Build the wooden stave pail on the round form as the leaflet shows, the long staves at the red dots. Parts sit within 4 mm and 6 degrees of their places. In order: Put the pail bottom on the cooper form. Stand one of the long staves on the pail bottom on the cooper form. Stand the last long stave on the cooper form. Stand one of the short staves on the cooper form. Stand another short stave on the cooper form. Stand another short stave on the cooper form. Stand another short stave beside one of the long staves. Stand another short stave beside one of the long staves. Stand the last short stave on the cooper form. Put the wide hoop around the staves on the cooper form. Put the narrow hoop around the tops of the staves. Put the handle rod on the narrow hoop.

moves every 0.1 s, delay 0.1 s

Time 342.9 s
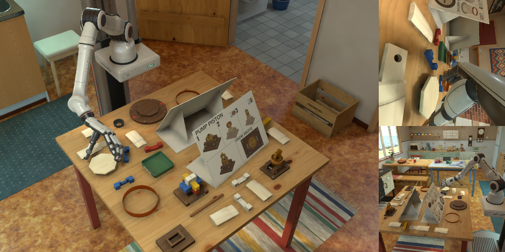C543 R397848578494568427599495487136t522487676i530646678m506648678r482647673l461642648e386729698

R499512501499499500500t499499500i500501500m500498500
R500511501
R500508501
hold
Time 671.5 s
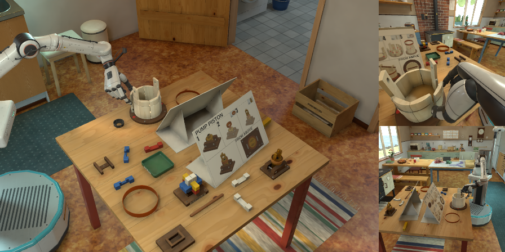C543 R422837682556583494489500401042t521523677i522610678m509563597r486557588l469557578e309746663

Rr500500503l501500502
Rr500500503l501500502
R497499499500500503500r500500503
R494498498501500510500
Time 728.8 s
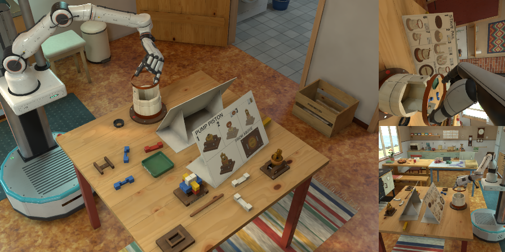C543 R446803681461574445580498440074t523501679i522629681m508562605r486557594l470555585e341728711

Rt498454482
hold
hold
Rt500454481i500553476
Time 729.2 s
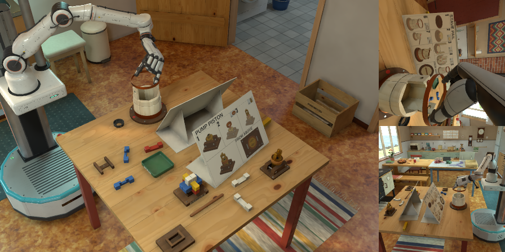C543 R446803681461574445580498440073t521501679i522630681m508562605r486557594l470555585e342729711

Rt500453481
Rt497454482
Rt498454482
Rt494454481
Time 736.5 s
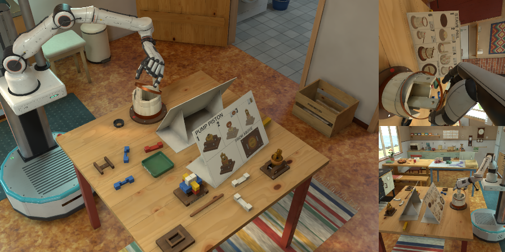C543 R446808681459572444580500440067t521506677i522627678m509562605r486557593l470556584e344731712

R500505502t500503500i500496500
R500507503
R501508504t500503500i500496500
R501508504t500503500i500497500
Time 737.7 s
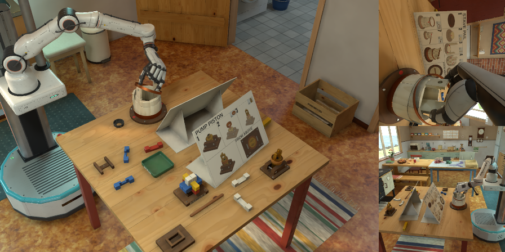C543 R448819683458572444580500440058t521512677i522621678m509562605r486557594l469555585e347738713

hold
R498500500
hold
Rt500496500i500504500
Rt500491500i500509500
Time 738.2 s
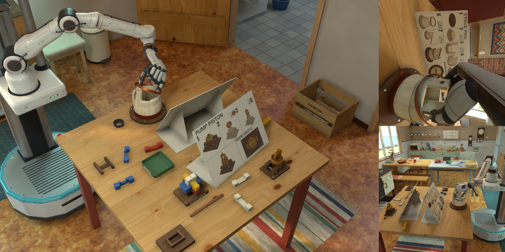C543 R448820683459572444580500440059t521512677i522621678m509562605r486557594l470555585e348738713

Rt500486500i500514500
Rt500483500i500516500
Rt500485499i500513499
Rt500479496i500518497
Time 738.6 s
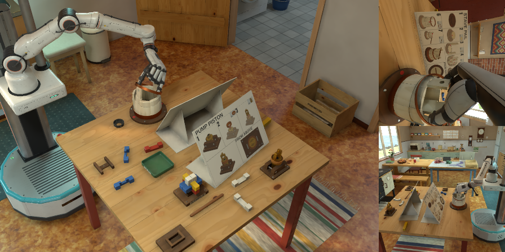C543 R447820683459572444580500440072t521502679i521630680m509562605r486557594l470555585e348738713

Rt500476494i500525493
Rt501473492i500529491
Rt501470491i500531490
Rt501466489i500533489
Rt501464489
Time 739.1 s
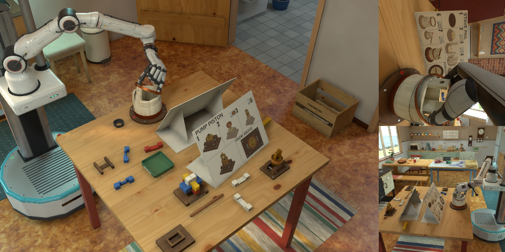C543 R447820683459572444580500440072t521502678i522630680m509562605r486557594l470555585e348738713

Rt502463489i501535489
Rt502463489
Rt503463488
Rt502462487i500538488
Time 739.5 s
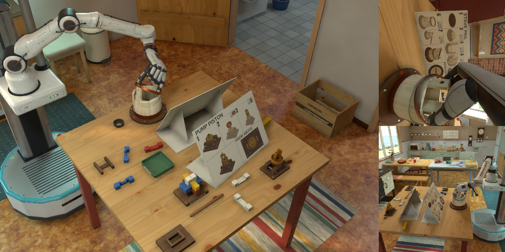C543 R448820683459572444580500440073t521500678i522628680m509562605r486557594l470555585e348738713

Rt503461487
Rt503461487i500539488
Rt504461486i500540487
Rt503460486i500541487
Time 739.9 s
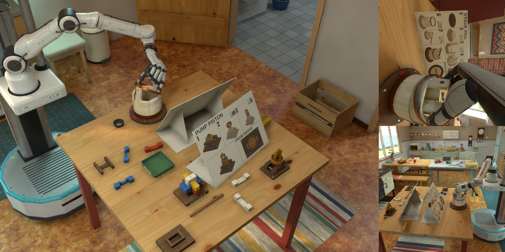C543 R448820683459572444580500440074t522499678i523627680m509562605r486557594l470555585e348738713

Rt503460485i500542487
Rt502460485
Rt503459484
Rt505458484i499543487
Rt505456483
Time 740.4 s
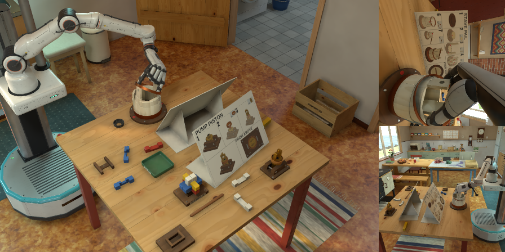C543 R448820683459572444580500440075t523498678i523625680m509562605r486557594l470555585e348738713

Rt503455482
Rt499455481
hold
Rt498456482
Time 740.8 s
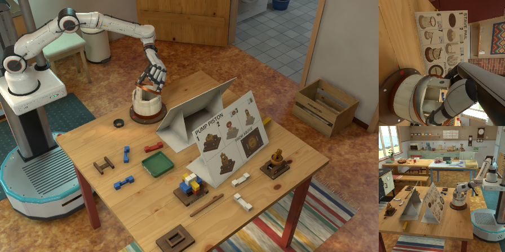C543 R448820683459572444580500440075t523497679i522625679m509562605r486557594l470555585e348738713

Rt500456481
hold
Rt500456481
Rt499457481i499544486
Ri500544486
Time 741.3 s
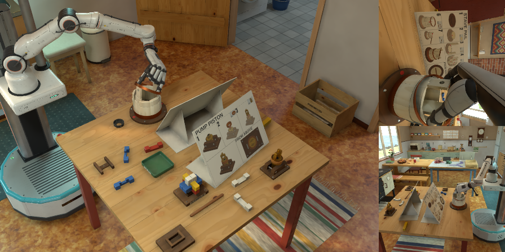C543 R448820683459572444580500440075t522497679i522625679m509562605r486557594l470555585e348738713

Rt502456482
Rt497458482
hold
Rt502457482
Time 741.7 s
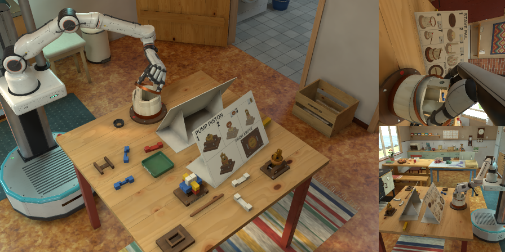C543 R448820683459572444580500440075t521497678i523625679m509562605r486557594l470555585e348738713

Rt502457482i499544487
Ri499543488
hold
hold
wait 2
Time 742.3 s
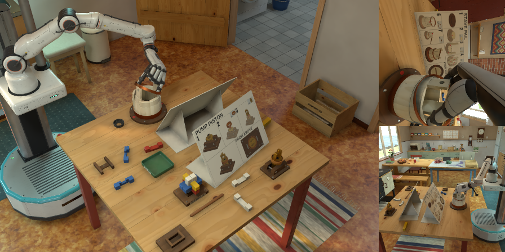C543 R448820683459572444580500440075t522497679i522625680m509562605r486557594l470555585e348738713

Rt500458482
hold
Rt502458483
Rt497459483i500544487
Rt499459483
Rt500458483
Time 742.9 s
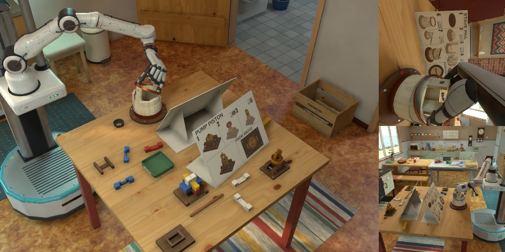C543 R448820683459572444580500440075t522497679i522626680m509562605r486557594l470555585e348738713

Rt502458483i499543486
Rt502458483i499543486
Rt501458483
Rt502459483
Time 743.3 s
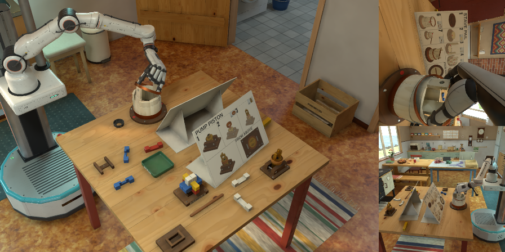C543 R448820683459572444580500440075t522497678i522626679m509562605r486557594l470555585e348738713

Rt500459484
Rt499460484
hold
Rt501460484
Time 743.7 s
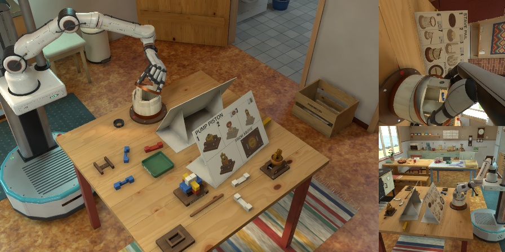C543 R448820683459572444580500440075t522498678i522626679m509562605r486557594l470555585e348738713

Rt500460485
Rt499461485
R498499501t501460485
R498498500
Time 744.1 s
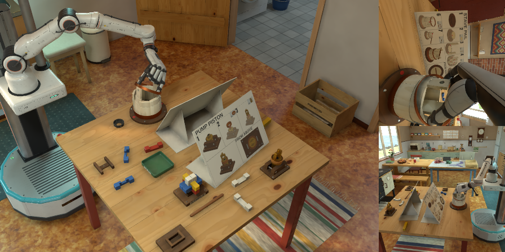C543 R448820683459572444580500440074t521499679i522627679m509562605r486557594l470555585e348738713

R498496500t499461485
R498494501t501460485i500541487
R499492501
R499491502t502459485i500540488
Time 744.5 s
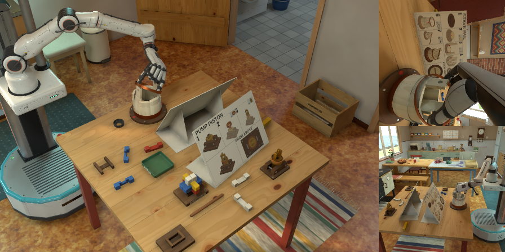C543 R448818683459572444580500440074t522500679i522628679m509562605r486557594l470555585e347737713

R499491502501500500500t501460486i500539489
R499490501502500499500i500538489
R498489499504500497500t501461486
R496489499507500495500t500461486
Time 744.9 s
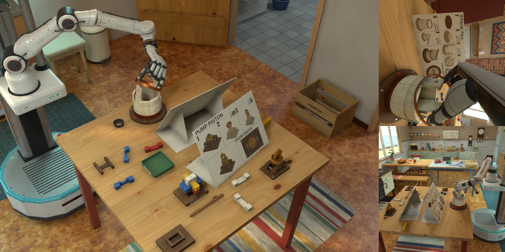C543 R448814684459574446580500440074t522500679i522628679m509562605r486557594l470555585e346736713

R496489498509500494500t500462486
R496488498509500493500
R496488498509500493500
R496488498509500493500t503463488i500537489
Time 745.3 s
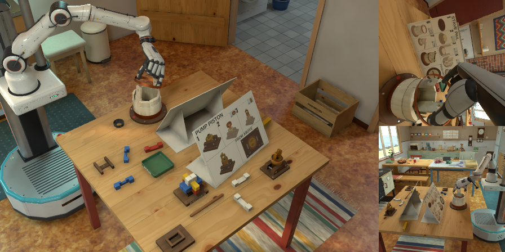C543 R448810683467583455581500441074t522500678i522629679m509562605r486557594l470555585e341727709

R496490497508500494500t499464488
R497493498506500496500t503464489
R498496500t500465489
R498498501501500499500t501465489i499536489
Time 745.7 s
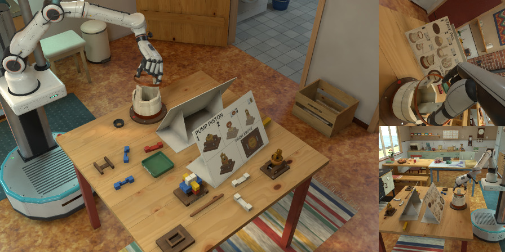C543 R447806683473590464581501441073t523501679i523629679m509562605r486557594l470555585e335720706

Rt500465489
hold
R498500500
Rt501465489
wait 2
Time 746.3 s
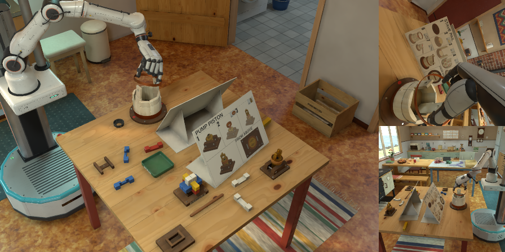C543 R447806683474590465581500441073t522502678i522630679m509562605r486557594l470555585e334719705

Ri500535490
Ri500534490
hold
hold
hold
Ri500535489
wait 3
Ri499535489
hold
hold
Ri500534490
hold
hold
R499499500502500498500
R500499500504500497500i499533490
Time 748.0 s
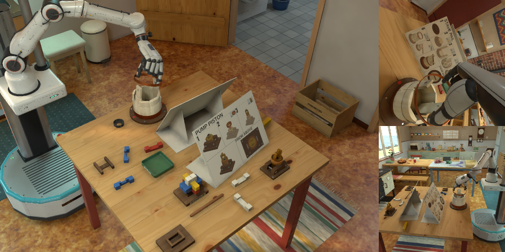C543 R447806683474590465581500441073t522502678i522630679m509562605r486557594l470555585e334719705

R501498500507500495500
R502499501509500493500
R503498501510501492500
R502498501511500493500i500533491
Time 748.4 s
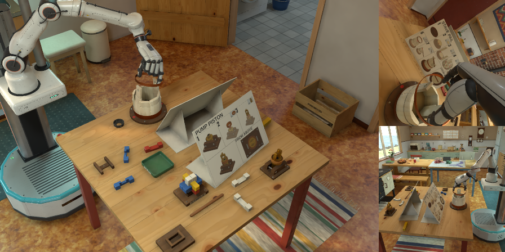C543 R449806683480594473581500441073t522501678i522629679m509562605r486557594l470555585e331716703

R503498500511500493500i500532491
R502499500510500492500
R502501501507500494500
R502503501505500496500i500531492
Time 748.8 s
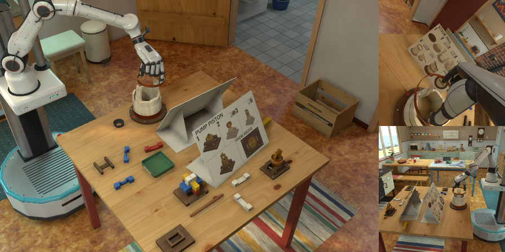C543 R452806684490599488581501441073t522501678i522629679m509562605r486557594l470555585e327712700

R501507501503500498500
R499510501i499531492
R498511501i499530492
R498510500
